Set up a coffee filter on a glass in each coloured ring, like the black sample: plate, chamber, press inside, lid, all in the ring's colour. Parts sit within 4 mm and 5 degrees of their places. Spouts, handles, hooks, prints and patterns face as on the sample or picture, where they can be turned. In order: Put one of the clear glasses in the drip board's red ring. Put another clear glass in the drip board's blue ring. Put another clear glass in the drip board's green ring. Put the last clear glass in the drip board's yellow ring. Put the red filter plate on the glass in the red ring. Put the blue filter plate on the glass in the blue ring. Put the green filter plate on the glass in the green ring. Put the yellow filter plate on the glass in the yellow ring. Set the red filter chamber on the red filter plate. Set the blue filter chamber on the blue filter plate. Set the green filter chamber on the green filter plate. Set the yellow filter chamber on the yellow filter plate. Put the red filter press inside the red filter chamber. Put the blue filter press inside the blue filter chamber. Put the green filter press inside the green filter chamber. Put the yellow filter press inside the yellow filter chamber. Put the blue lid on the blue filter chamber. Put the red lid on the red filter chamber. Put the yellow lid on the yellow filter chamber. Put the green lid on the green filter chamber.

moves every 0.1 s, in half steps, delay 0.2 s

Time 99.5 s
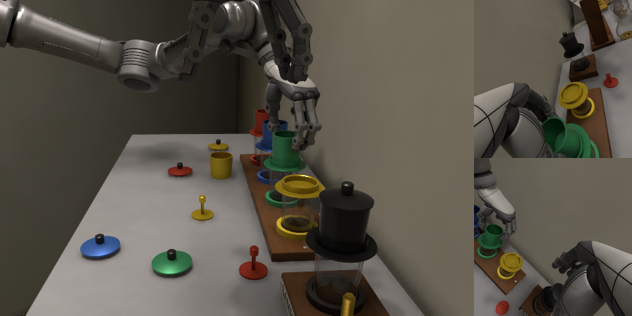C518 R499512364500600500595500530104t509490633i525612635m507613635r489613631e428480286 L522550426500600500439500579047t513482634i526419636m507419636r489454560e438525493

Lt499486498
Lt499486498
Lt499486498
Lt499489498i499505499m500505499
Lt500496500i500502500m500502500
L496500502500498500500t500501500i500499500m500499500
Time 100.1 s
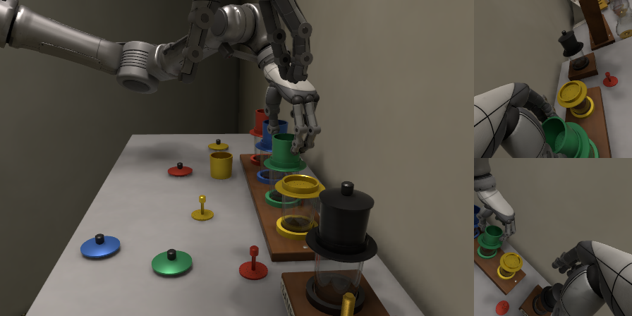C518 R499512364500600500595500530104t509490633i525612635m507613635r489613631e428480286 L522551426500600500439500579047t513482634i525419636m507419636r489454560e438525493

hold
L498498500i500499500m500499500
L498484500t500501500i500499500m500499500
L496468502t500503500i500497500m500497500
L490454508t499507500i500493500m500493500r500501503
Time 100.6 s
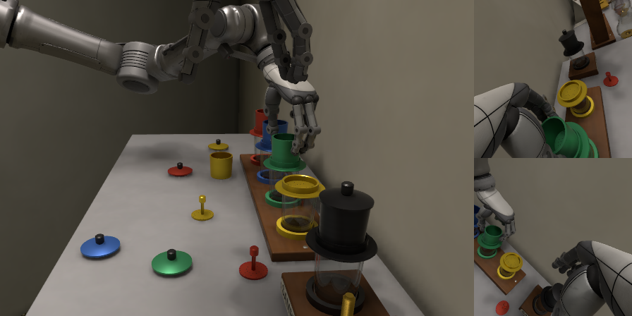C518 R499512364500600500595500530104t509490633i525612635m507613635r489613631e428480286 L522551427500600500438500579050t513484634i526417636m507417636r489454560e437525494

L483450519t499507500i500491500m500491500r500501506
L466450542t499504500r500501506
L449458564r500501506
L440470581r500501505e461494576
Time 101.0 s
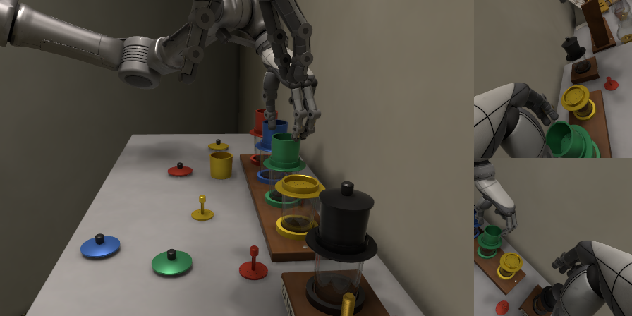C518 R499512364500600500595500530104t509490633i525612635m507613635r489613631e428480286 L520541429501600500438500579065t512490634i526409636m507409636r489455565e437521499

L434482585r500502504
L434496585r500501502
L434512585
L438532581
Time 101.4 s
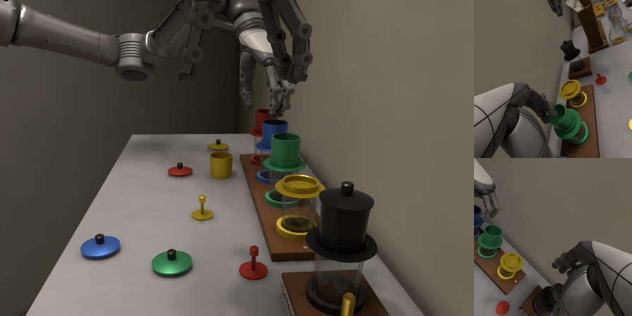C518 R499512364500600500595500530104t509490633i525612635m507613635r489613631e428480286 L507536446501600500438501579067t512491634i526407636m507407636r489456571e426521516

L441548575i500501500m500501500
L451568562500502504500
L460584548
L473590533
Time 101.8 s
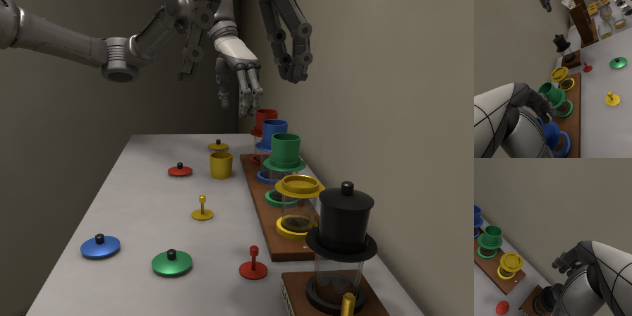C518 R499511364500600500595500530104t509490633i525612635m507613635r489613631e428480286 L495544463501600500438501579067t512491634i526408636m507408636r489457571e410526530

L483586519
L490566508
L494544502
L498520498
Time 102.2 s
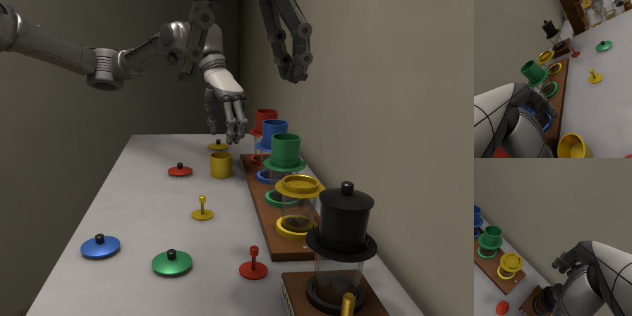C518 R499512364500600500595500530104t509490633i525612635m507613635r489613631e428480286 L490561469500600500439500579066t512491634i526408636m507408636r489457571e403532532

L498506498
hold
hold
L498510498t500498500i500502500m500504500
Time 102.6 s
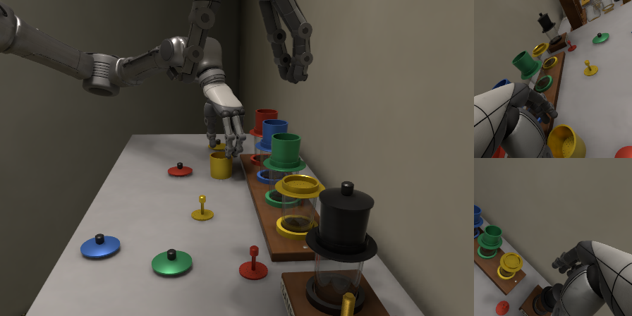C518 R499512364500600500595500530104t509490633i525612635m507613635r489613631e428480286 L489567469499600500439500579066t512491634i526408636m507408636r489457571e401535532

L498524498t501496500i500504500m500505500
L498530498500500498500m500506500
L498526500t501496500i500504500m500506500
L498520500t501496500i500505500m500506500
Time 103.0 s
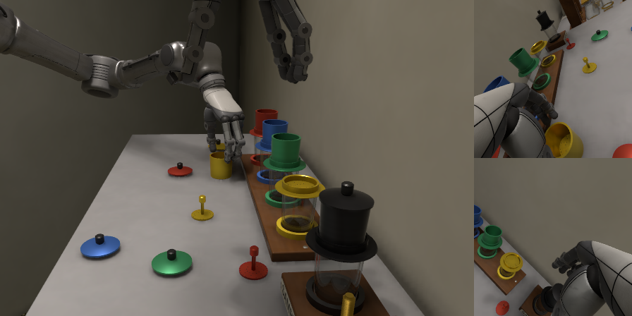C518 R499512364500600500595500530104t509490633i525612635m507613635r489613631e428480286 L489571469500600500439500579059t512488634i526411636m507413636r489457571e400537531

L498512500t501496500i500505500m500506500
Lt501496500i500506500m500506500
Lt500501500i500506500m500501500
Li500506500m500500499
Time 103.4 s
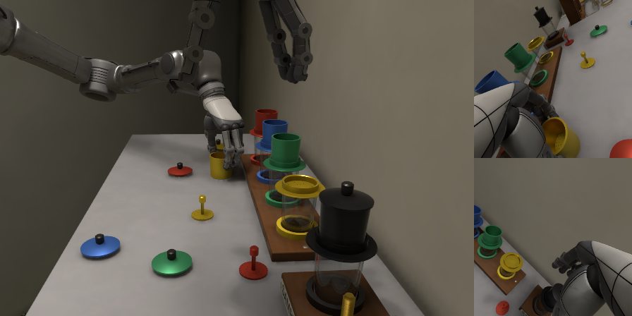C518 R499512364500600500595500530104t509490633i525612635m507613635r489613631e428480286 L490575469500600500439500579050t513484634i526417636m507419636r489457571e399539531

Lt500499500i500502500m500503499
Lt501492499i500502499m500505499
Lt501486499i499504499m500507499r500500497
Lt501484498i499506499m500507498
L498498498t501485498r500500497
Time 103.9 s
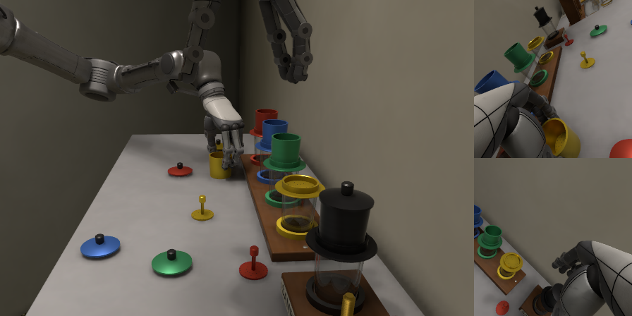C518 R499512364500600500595500530104t509490633i525612635m507613635r489613631e428480286 L490575469500600500439500579048t513485634i526421636m507421636r489457571e399539531

L498494498t501485498i499507499m500508498r500500497
L498488498t501486498r500500497
L500476496t501486498r500499497
L502460492t501486498r500499497
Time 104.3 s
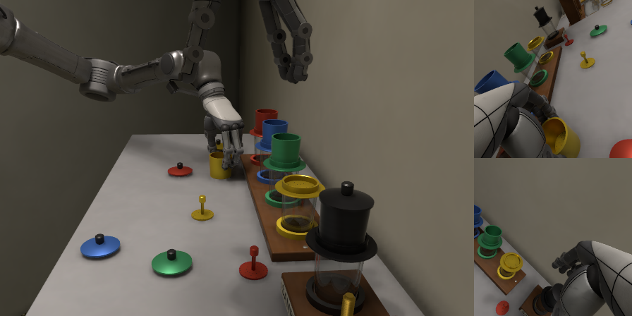C518 R499512364500600500595500530104t509490633i525612635m507613635r489613631e428480286 L489574469500600500439500579046t513483634i526421636m507421636r489457567e399538531

L507440480t501486498r500499497
L516424463t501486498r500499497
L524418447t501486498
L529418437t501486498r500499498
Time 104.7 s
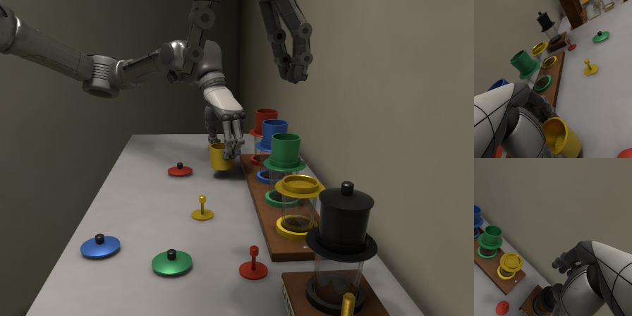C518 R499511364500600500595500530104t509490633i525612635m507613635r489613631e428480286 L491565466500600500439500579046t513484634i526421636m507421636r489455563e405534530

L531424429t501486498r500499499
L533428424t501486498r500499499
L535434424t501486498
L536438420t501486498
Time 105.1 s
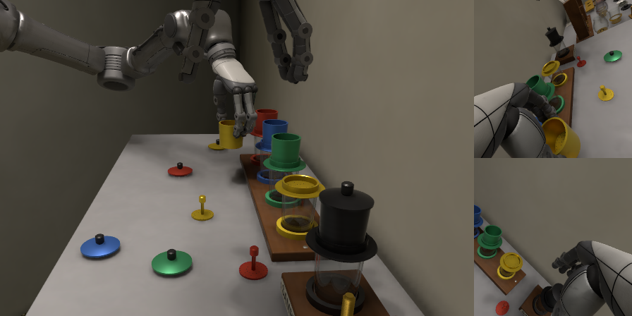C518 R500512364500600500595500530104t509490633i525612635m507613635r489613631e428480286 L498548453500600500439500579046t513484634i526421636m507421636r489454560e419527520

L538444418t501486498
L540448416t501486499
L540454412t501486499
L540460410t501485498
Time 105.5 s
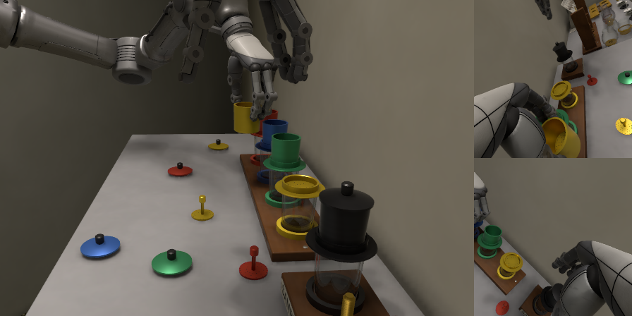C518 R499512364500600500595500530104t509490633i525612635m507613635r489613631e428480286 L506536436500600500439500579046t513484634i526421636m507421636r489454560e433520506

L542470408t501485498
L544482408500500498500t501485498
L542502410t501486498
L538526418t501486498
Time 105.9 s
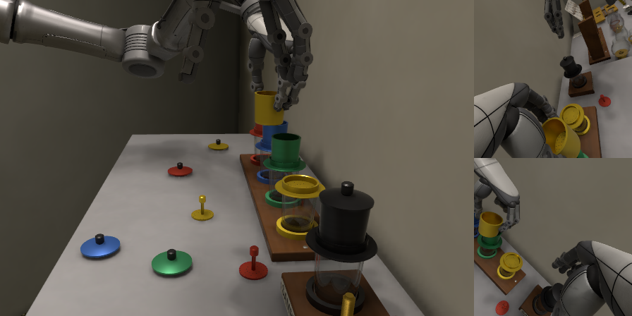C518 R499512364500600500595500530104t509490633i525612635m507613635r489613631e428480286 L516529416499600500439499579046t513484634i526421636m507421636r489454560e444513488

L531550435t501486498
L520572455t501485498
L511572477t501485498
L504556494t501486498
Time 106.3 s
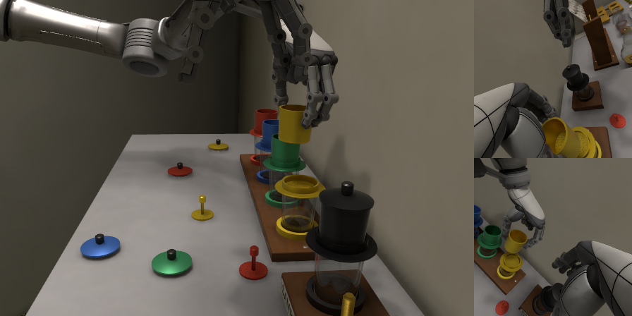C518 R499512364500600500595500530104t509490633i525612635m507613635r489613631e428480286 L524536400499600501439499579046t513484634i526421636m507421636r489454560e447515473

L498534500t501486498
Lt501486498
L496502502t501485498
Lt501485498
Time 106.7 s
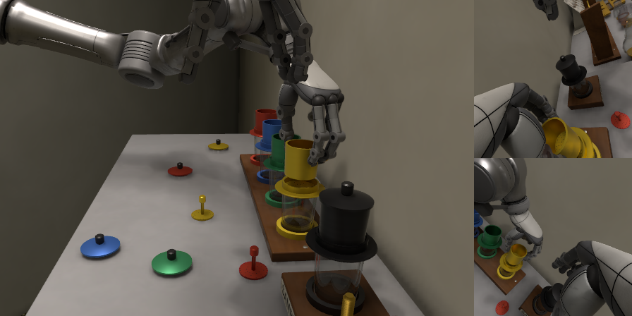C518 R500512364500600500595500530104t509490633i525612635m507613635r489613631e428480286 L525546397500600500439500579046t513484634i526421636m507421636r489454560e446519472

Lt501486498
Lt501486498
Lt501486498
L498498504t501485498
Lt501485498
L496498504t501486498
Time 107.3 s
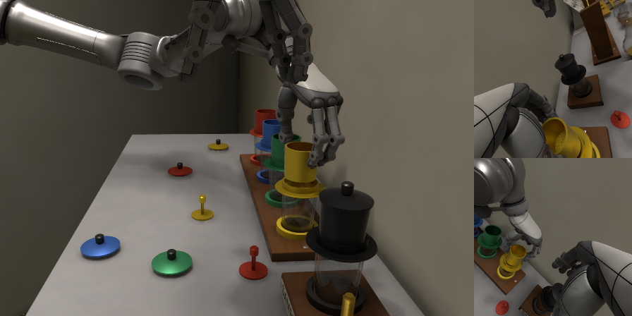C518 R499512364500600500595500530104t509490633i525612635m507613635r489613631e427480286 L525546397500600500439500579046t513484634i526421636m507421636r489454560e445519472

Lt501486498m499508498
Lt501486498
Lt501485498
L500504502t501485498
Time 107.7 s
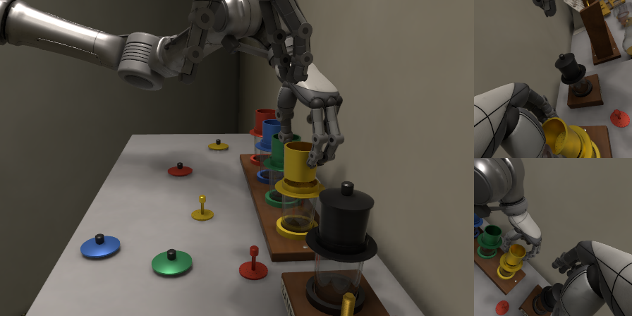C518 R499512364500600500595500530104t509490633i525612635m507613635r489613631e428480286 L525546398500600500439500579046t513484634i526421636m506421636r489454560e445519473

L502512502t501486498
L500516502t501486498
L498514500t500486498
L498510500t500486498
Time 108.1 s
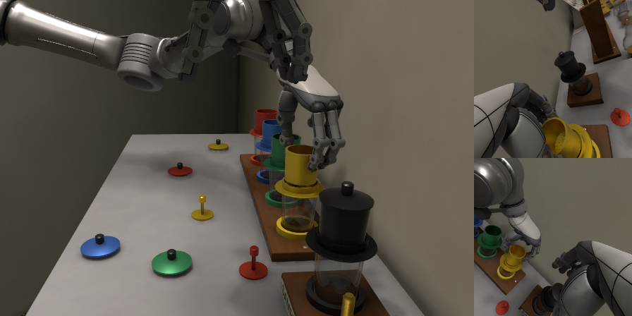C518 R499512364500600500595500530104t509490633i525612635m507613635r489613631e428480286 L525549398500600500439500579046t513484634i526421636m506421636r489454560e445520472

L498506502t500485498
L496502502t500485498
L496500502t500486498
Lt500486498
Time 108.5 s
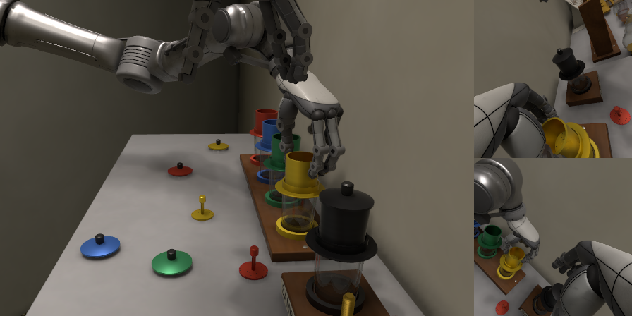C518 R499512364500600500595500530104t509490633i525612635m507613635r489613631e428480286 L526551398500600500439500579046t513484634i526421636m506421636r489454560e445521472

Lt500486498
Lt500488499i500505499m500507498
Lt500496500i500502500m500503500
L498500502500498500500t500501500i500499500m500499500
hold
L498498502i500499500m500499500
L498486500t500501500i500499500m500499500
L498472500t500502500i500497500m500497500
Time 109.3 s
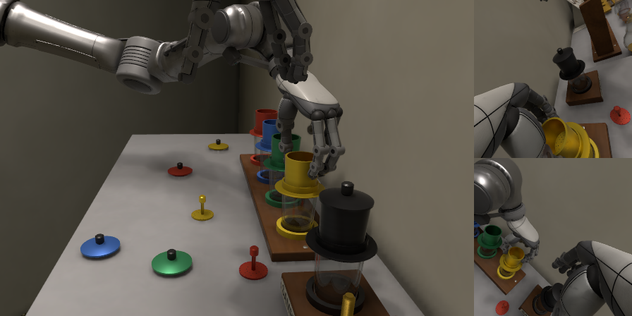C518 R499512364500600500595500530104t509490633i525612635m507613635r489613631e428480286 L525551398500600500438500579049t513485634i526420636m506420636r489454560e445522472

L496464500t499506500i500493500m500492500r500501503
L496464502t499504500i500493500r500502506
L498476502t500501500r500503507
Lt500497500r500502507
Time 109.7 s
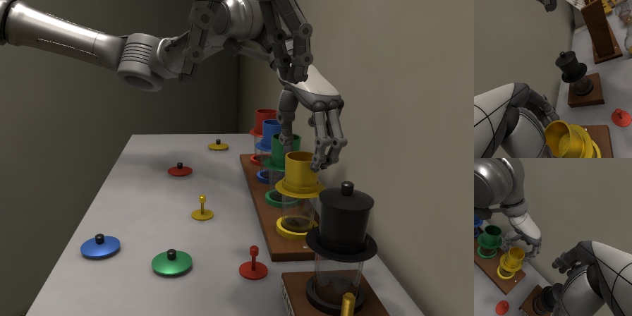C518 R499512364500600500595500530104t509490633i525612635m507613635r489613631e428480286 L525546398500600500438500579058t512489634i526415636m506414636r489454562e446519472

Lm501500500r500501505
hold
L496496500i500502500m500502500r500500502
R498496502500512500500 L492486494t501496500i500505500m500505500
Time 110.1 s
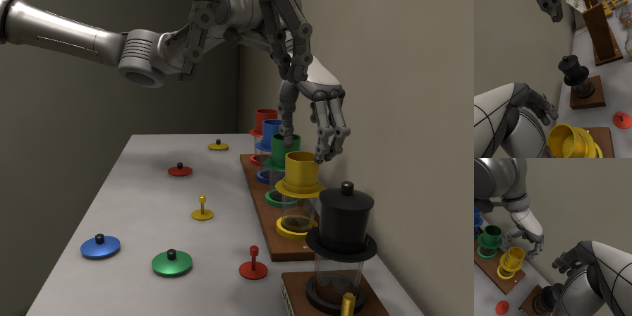C518 R500512364500600500595500530104t509490633i525612635m507613635r489613631e428480286 L526544398500600500438500579060t512488634i526412636m507412636r489457570e446518472

R498494500500526500500 L485476489498500498500t501492500i500508500m500508500
R496492500500534500500 L469478467496500498500t502490500i500510500m500510500
R496492500500536500500 L449488444496500496500t502489500i500511500m500511500
R498496500498536500500 L437512429496500496500t502490500i500506500m500506500
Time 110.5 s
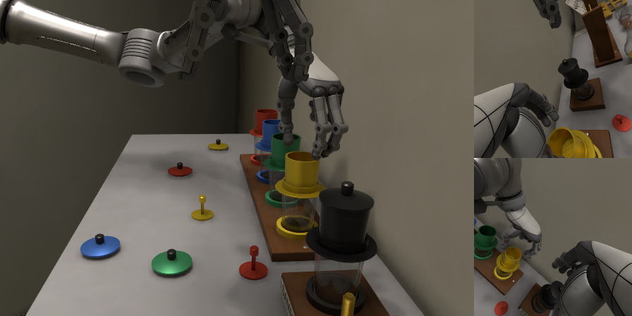C518 R500511364500600500598500521104t509490633i525612635m507613635r489613631e428479287 L524542397501600500438501579051t513484634i526416636m507416636r489457571e446517472

R498502500498534500500 L437538431494500496500t501497500i500506500m500506500
R498504502498534500500 L445564438494502496500t501497500
R498502502500534498500 L456582452494502496500t500498499i499503499m500503499
R498500502500522498500 L467590467494500496500t501492498i499504498m500504498r500499498
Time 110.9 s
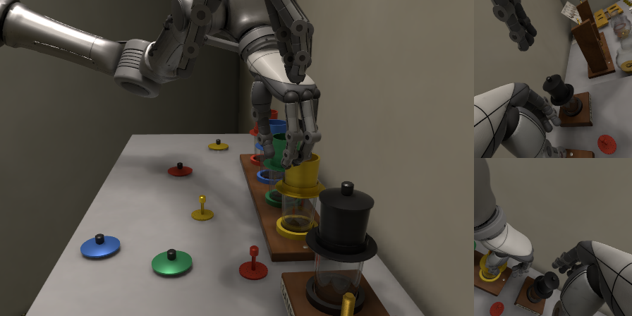C518 R499511363500600500600500491104t509490633i525612635m507613635r489613631e431474292 L512546381504600496438506579029t515473634i526427636m507427636r489457571e443528468

L477590481494500496500t500498500i500500499m500500499r500499500
L488572491496502496500t500499500i500501500m500501500
L494548496t500497499i500502500m500502499r500500499
L498522500498500498500t500492498i499505500m500504499r500500497
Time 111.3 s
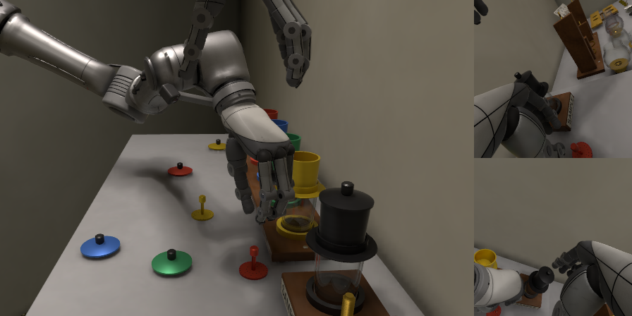C518 R500511363500600500598500478104t509490633i525612635m507613635r489613631e431474293 L506565374506599492439510579022t516468633i525430634m507430634r489456571e436541467

L498506502t500502501i500498501m500498501r500501501
hold
Lr500500502
hold
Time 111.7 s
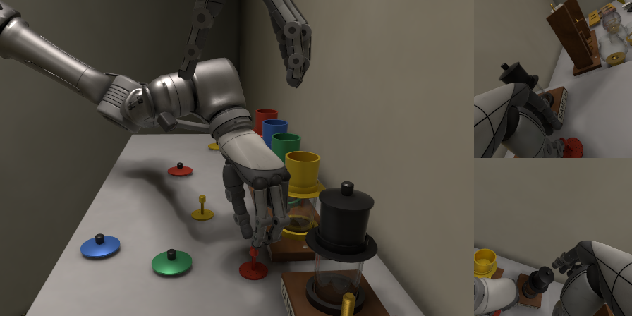C518 R500511363500600500598500479104t509490633i525612635m507613635r489613631e431474293 L506569374507599491440512579018t516466633i525432635m507431635r489457570e435543467

hold
R498498502
R498500504
hold
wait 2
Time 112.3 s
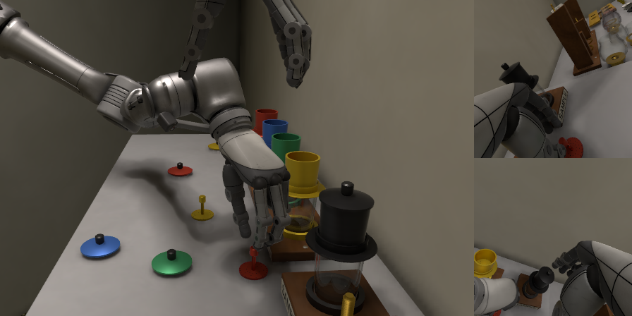C518 R500512364500600500598500479104t509490633i525612635m507613635r489613631e432474293 L506569374507599491440512579024t515470634i525429636m507429635r489456571e435543467

L498506500t501496500i500504500m500503500
L498516500t501495500i500506500m500505500
L498520500t501495500i500506500m500505500
L498518500t501496500i500506500m500505500
L498512502t501496500i500506500m500505500
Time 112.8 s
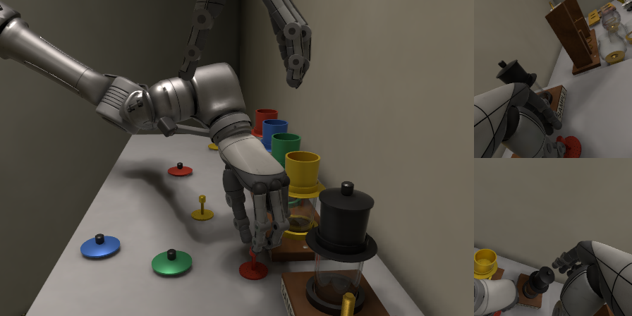C518 R500512364500600500598500479104t509490633i525612635m507613635r489613631e432474293 L506572374507599491440512579015t516465634i525434636m507433635r489456571e434544467

L498506502t501496500i500506500m500505500
L498502502t501496500i500506500m500505500
Lt500499500i500503500m500501500
Lt500495498i499503498m500502498r500500499
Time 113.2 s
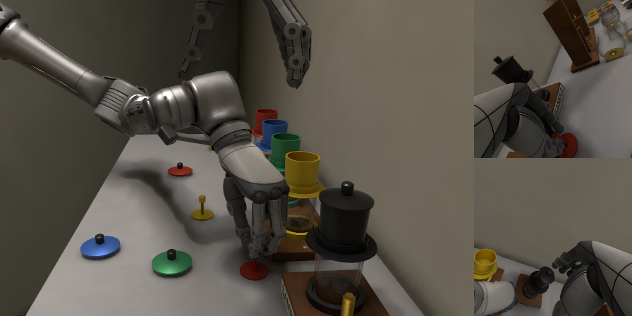C518 R500512364500600500598500479104t509490633i525612635m507613635r489613631e432474293 L506574374508599491440512579006t516462635i526440636m507438636r489456571e434545467

Lt501491496i499504497m500504497r500500497
Lt501489496i499505497m500505497
Lt501490497i499505498r500500497
L496496502t501490497r500500497
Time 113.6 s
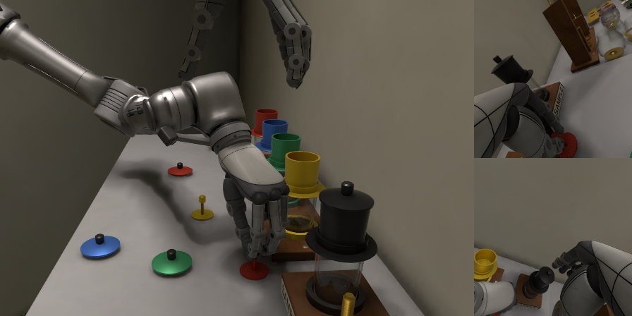C518 R500512364500600500598500479104t509490633i525612635m507613635r489613631e432474293 L506575374507599491440512579004t517460633i526441635m507439635r489456569e434545467

L496490502t501490497r500500497
L498482502t500491497r500499497
L498464502t500491497r500499497
L498444506t500491497r500499497
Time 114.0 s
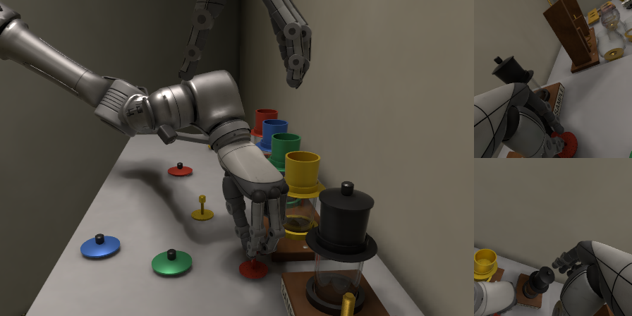C518 R500512364500600500598500479104t509490633i525612635m507613635r489613631e432474293 L506573374508599491440512579004t517460634i526442635m507439635r489456565e434544467

L501420514t500490497r500499497
L501406526t500490497
L502402542t500491497m499505498r500499498
L503406556t500491497r500499499
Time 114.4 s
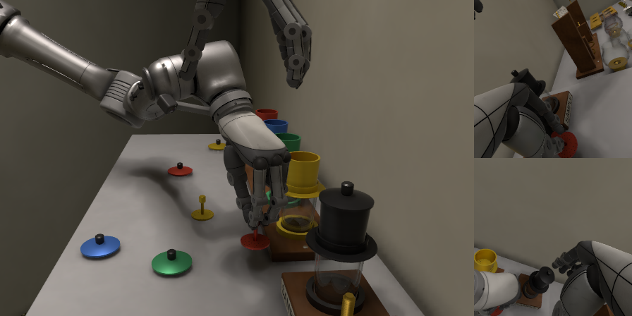C518 R500512364500600500598500479104t509490633i525612635m507613635r489613631e432474293 L506558377508599491440512579004t517460634i526442635m507439635r489455562e438538470

L503416570t500491497r500499499
L506428582t500491497
L506438590t500491497e501462564
L506446596t500491497
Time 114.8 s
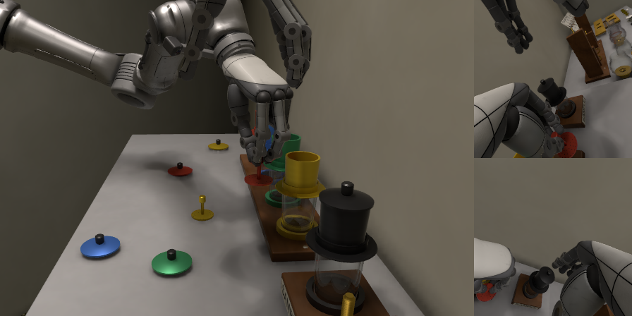C518 R500512364500600500598500479104t509490633i525612635m507613635r489613631e432474293 L507540391508599491439512579004t517460634i526442635m506439635r489453560e440529480

L507456602t500491497
L509466604t500491497
L509472604t500491497
L507478606t500491497
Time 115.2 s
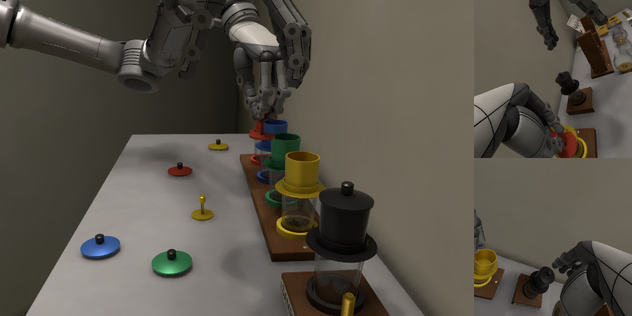C518 R500512364500600500598500479104t509490633i525612635m507613635r489613631e432474293 L509531412508599490440512579003t517460633i526442635m506439635r489453560e438523495

L507484608t500491497
L509490608t500491497
L509494608t500491497
L507498606t500491497
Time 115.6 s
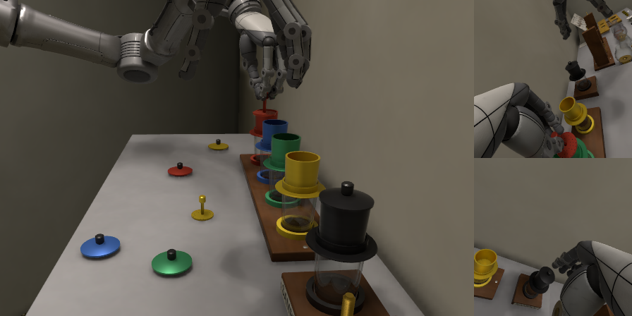C518 R500512364500600500598500479104t509490633i525612635m507613635r489613631e432474293 L511527435508599490440512579003t517460633i526442635m506439635r489453560e432520509

L507500606t500491497
L507506606t500491497
L509510606t500491497
L507516604t500491497
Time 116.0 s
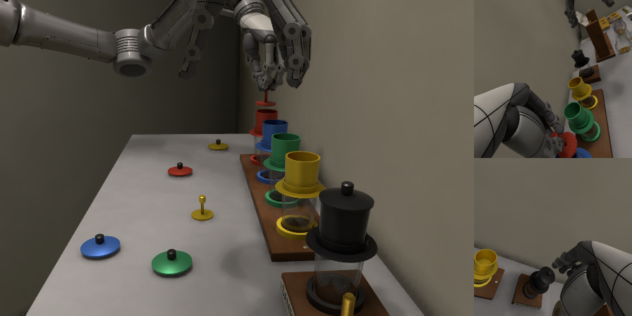C518 R500512364500600500598500479104t509490633i525612635m507613635r489613631e432474293 L513528455508599490440512579003t517460633i526442635m506439635r489453560e426518517

L506520598t499491497
L506524588t499491497
L503524562t499491497
L502520534t499491497
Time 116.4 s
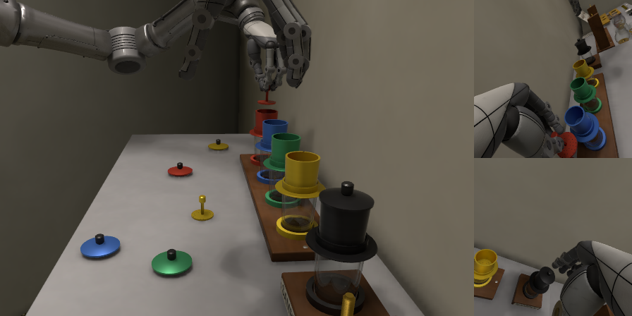C518 R500512364500600500598500479104t509490633i525612635m507613635r489613631e432474293 L515533480507599490440512579003t517460633i526442635m506439635r489453560e419517525

L499512512t499491497
Lt499491497
Lt499491497
L498496498t499491497
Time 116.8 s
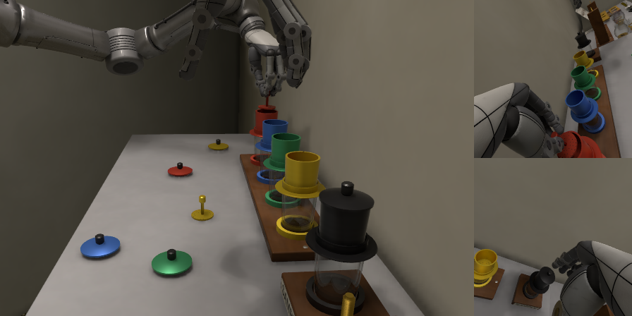C518 R500512364500600500598500479104t509490633i525612635m507613635r489613631e432474293 L516536484507599490440512579003t517460633i526442635m506439635r489453560e418518526

L498498498t499491497
L498510496t499491497
L498524496t499491497
L498536496t499491497
L498542496t499491497
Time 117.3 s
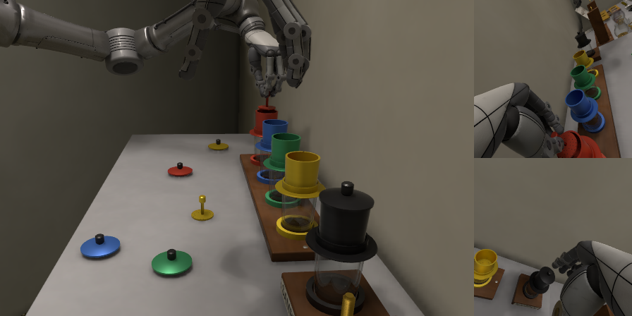C518 R500512364500600500598500479104t509490633i525612635m507613635r489613631e432474293 L516537484507599491439512579003t517460633i526442635m506439635r489453560e418519526

L498538498t499491497
L498526498t499491497
L498512498t499491497
L498502498t498491497
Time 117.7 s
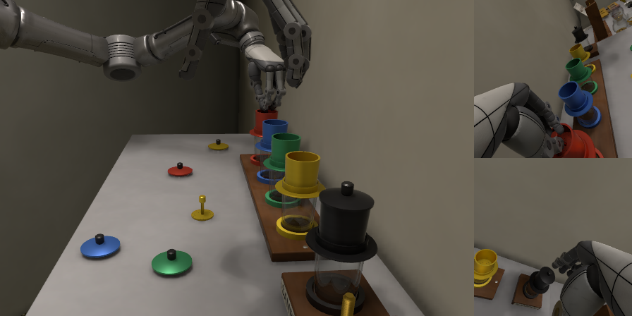C518 R500512364500600500598500479104t509490633i525612635m507613635r489613631e432474293 L516546484507599491440512579003t517460633i526442635m506439635r489453560e416523526

Lt498491497
Lt498491497
Lt498491497
Lt498491497
L498496496t498491497
L498496494t498491497
Lt498491497
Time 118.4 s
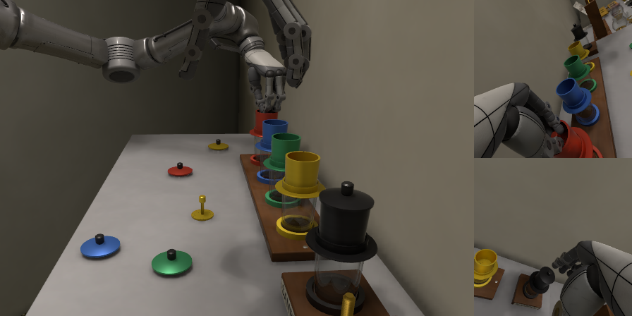C518 R500512364500600500598500479104t509490633i525612635m507613635r489613631e432474293 L516547484507599491440512579003t517460633i526442635m506439635r489453560e416524525

Lt498491497
Lt498491497
Lt498491497
Lt499495499i499502499m500502499
L498498498500498500500t500501500i500501500m500501500
Li500499500m500499500
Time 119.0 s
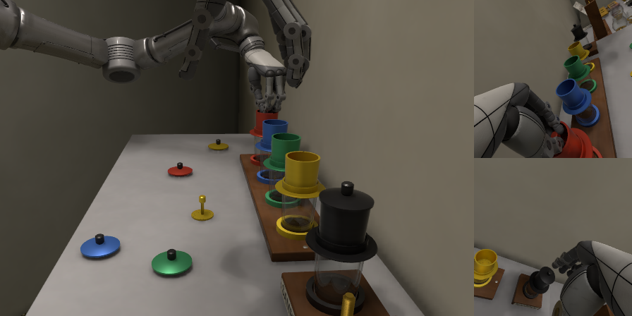C518 R500512364500600500598500479104t509490633i525612635m507613635r489613631e432474293 L516547483507599491440512579003t517460634i526442635m506439635r489453560e416524525

Li500499500
L498496498t500501500i500498500m500498500
L498490498m500498500
L496482500500496500500t499505500i500494500m500494500r500500501
